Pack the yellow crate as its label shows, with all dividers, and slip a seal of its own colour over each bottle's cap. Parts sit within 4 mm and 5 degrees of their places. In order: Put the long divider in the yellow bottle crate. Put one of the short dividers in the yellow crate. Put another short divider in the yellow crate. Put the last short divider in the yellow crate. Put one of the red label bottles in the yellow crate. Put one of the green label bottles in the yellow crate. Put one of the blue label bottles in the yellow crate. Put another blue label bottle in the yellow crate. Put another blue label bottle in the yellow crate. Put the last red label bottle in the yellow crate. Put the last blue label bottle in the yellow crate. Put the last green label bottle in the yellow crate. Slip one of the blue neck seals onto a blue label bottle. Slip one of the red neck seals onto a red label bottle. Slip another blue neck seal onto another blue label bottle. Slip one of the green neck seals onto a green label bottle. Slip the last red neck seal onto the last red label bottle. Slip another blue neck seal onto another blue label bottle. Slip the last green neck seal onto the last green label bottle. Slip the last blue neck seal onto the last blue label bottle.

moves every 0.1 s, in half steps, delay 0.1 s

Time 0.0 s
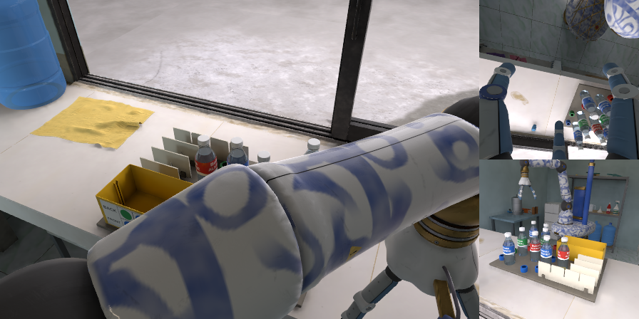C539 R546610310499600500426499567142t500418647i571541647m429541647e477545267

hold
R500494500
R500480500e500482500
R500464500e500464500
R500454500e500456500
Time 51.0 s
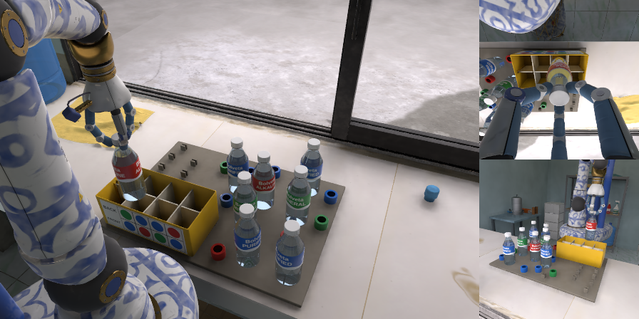C539 R432616410500600500444500583025t500480646i518511646m482511646e436530332

R500516500
R500534500499500502500
R502544501
R502550501
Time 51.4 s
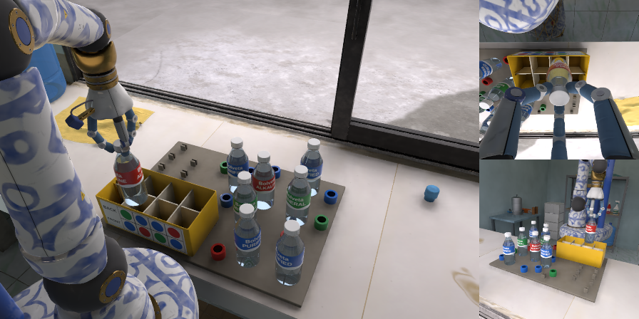C539 R432621410499600499444500583025t500480646i518511646m482511646e437530334

R501564498
R499574498
R500566500
R500550500i480486488m519490490
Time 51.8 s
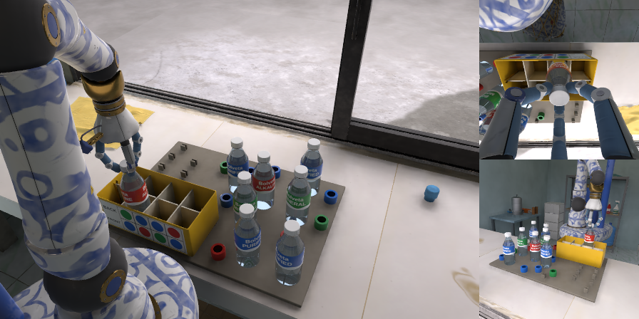C539 R432638410499600499444500583025t500480646i518511646m482511646e442531342

R501530498
R501516498
R500508500
R500504500
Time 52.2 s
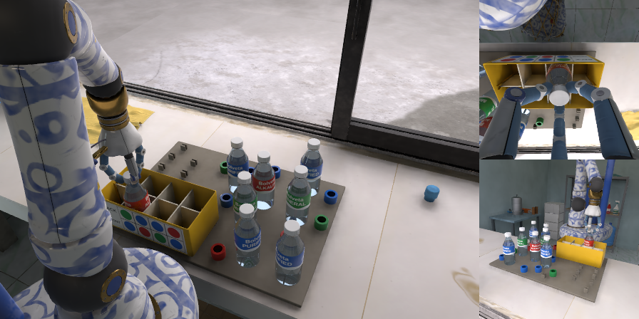C539 R432643410499600499444500583025t500480646i518510646m483511646e444532345

R500502500
R500502500
hold
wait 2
R501504498t500508497i489493495m510495496
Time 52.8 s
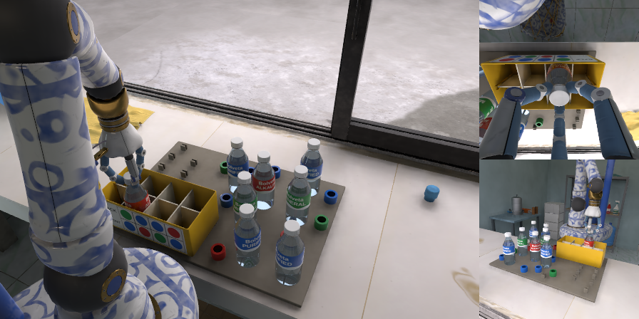C539 R432643410499600500444500583025t500480646i518510646m483511646e444532346

Rt500500499i499500500m501500500
Rt500499500i501500500m499500500
R501500498t500498500i501500500m499501500
R501480498t500498500i502500500m498501500
R504456499t500497500i502501500m498501500
R525446499t500492500i508505499m492504499
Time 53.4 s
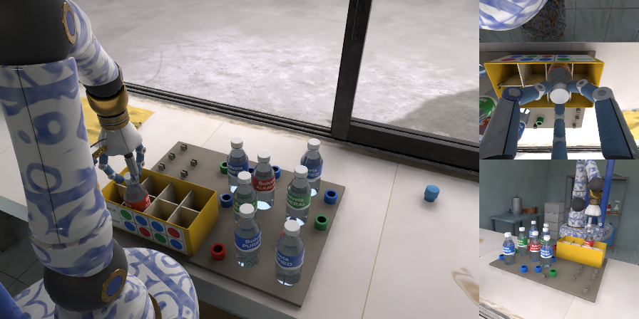C539 R432641410499600500444500583031t500477646i521511647m480513646e443532345

R552448499t500492501m492504500
R580458499i506504500m494503501
R595470497t500497500i502501500
R601480497
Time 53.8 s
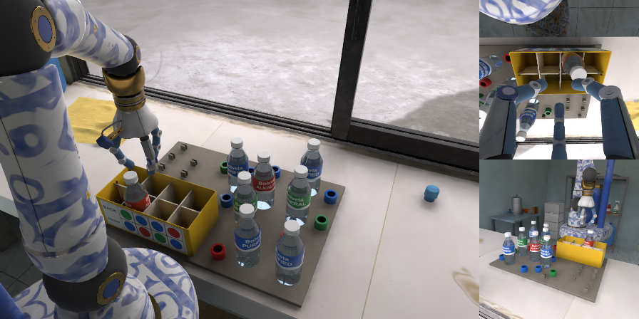C539 R448630410498600500444499583047t500469647i528516646m473516647e441531337

R603486498
R606490496
R605494498
R605500498
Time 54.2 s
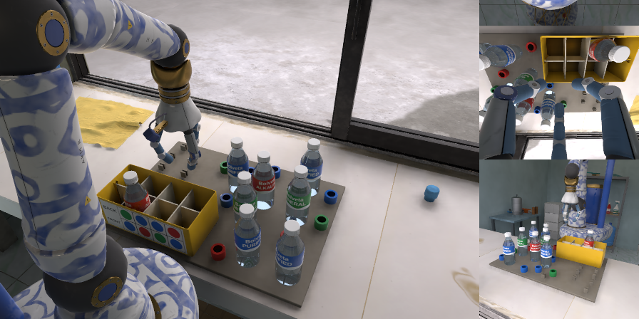C539 R471628409498600500444499583048t500469646i527516646m473516647e446531340

R603506498
R601514497501500496500
R590522498
R565528499
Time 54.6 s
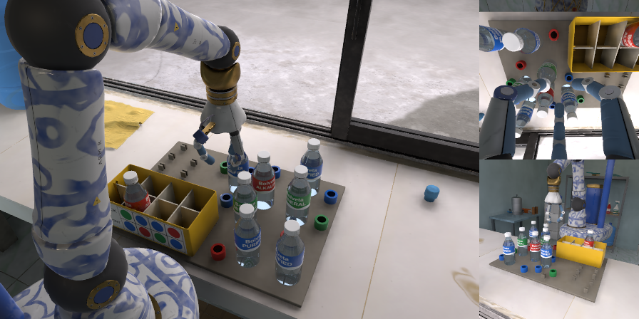C539 R490630409499600500444499583048t500469646i527516646m473516647e453532344

R540530499
R516520501
R504506499
hold
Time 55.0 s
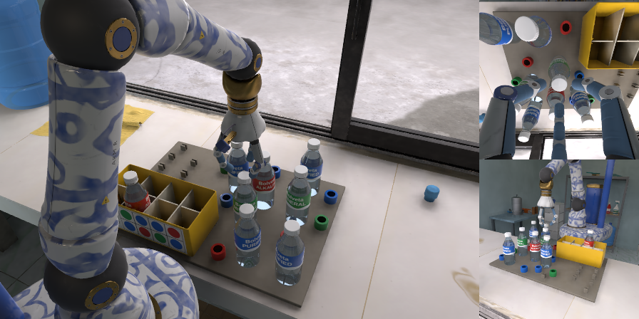C539 R498635409499600500444499583048t500469646i527516646m473516647e459534347

hold
R499516502t500502500i498499500m503498499
R499532502t500504500i496498500m505497499
R500540500t500504500
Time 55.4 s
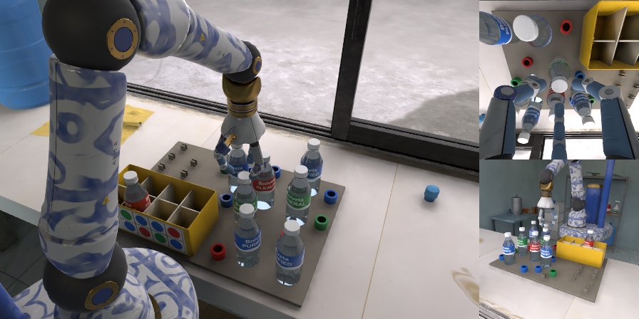C539 R498638409499600500444499583044t500470646i526515646m475515646e460535349

R500540500t500504500i496498500m504497500
R498528499t500504500i496498500m503498500
R500512500t500504500i496498500m503498500
R501504498t500504500i496498500m504498500
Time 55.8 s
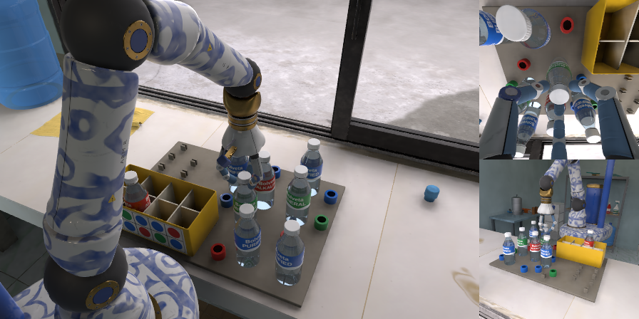C539 R497644409499600500444499583035t500475646i522513646m478513646e462536351

Rt500504500i496498500m504498500
Rt500504500i496498500m504498500
Rt500504500i501500500m499500500
R500498500t500501500i499499500m501499500
R500496500t500506498i491494496m509494496
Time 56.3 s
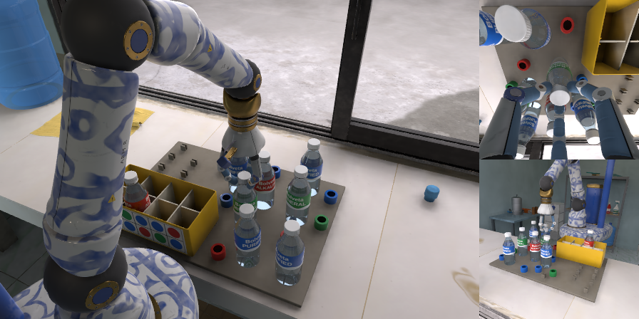C539 R498644409499600500444499583028t500480647i520512647m481512647e463536351

R500490500t500511494i482490491m517490491
R500474500t500515492i478488488m521488488
R498454499i480489488
R492426500m520490489
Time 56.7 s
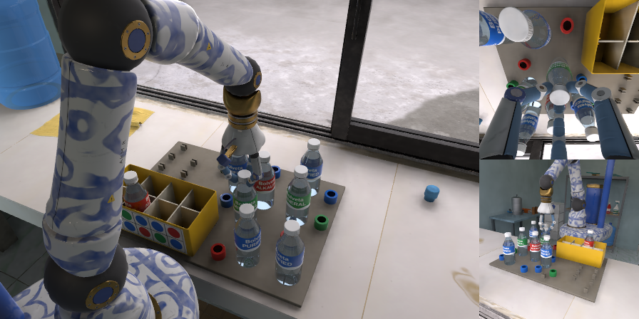C539 R498642409499600500444499583025t500480646i518510646m482510646e462536350

R482408499
R460408494i480489489
R440418492
R423428492
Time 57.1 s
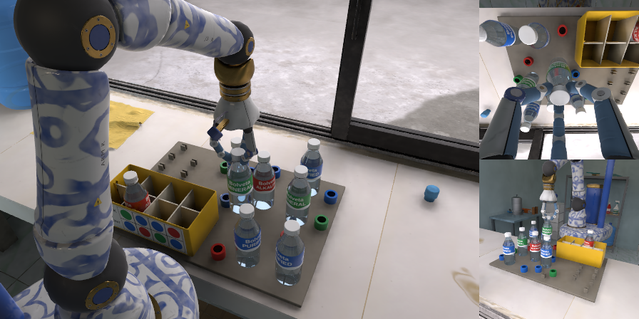C539 R493625408500600501444499583024t500481646i518510646m482510646e453532343

R415440491
R407450491
R403458490
R399472488
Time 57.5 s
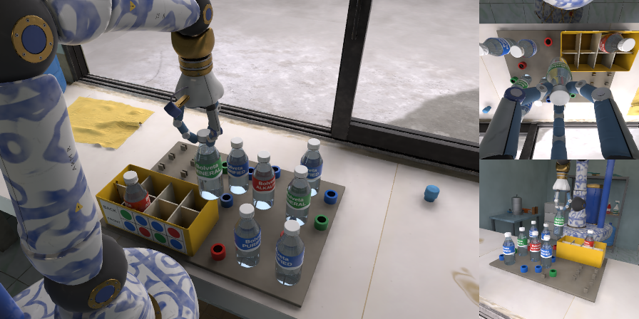C539 R475611406500600501444499583024t500481646i518510646m482510646e441530334

R399486488
R409506489
R421524491e475502486
R449536495
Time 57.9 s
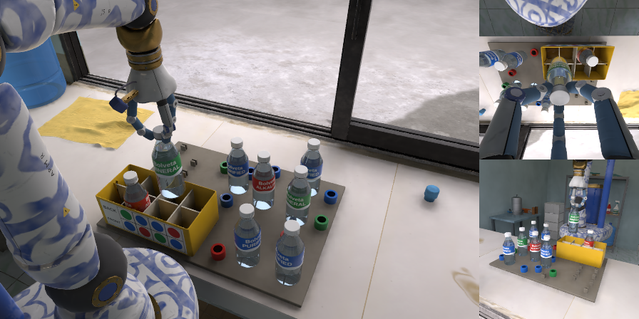C539 R454608404500600501444500583024t500481646i518510646m482510646e433530326

R475538499
R492524500
Rm521491489
hold
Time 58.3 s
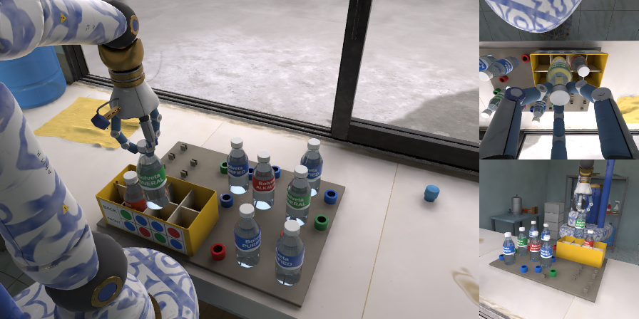C539 R447616403500600500444500583024t500481646i518510646m482510646e432530326

hold
R501516496502500501500
R502534494504500501500
R501544496
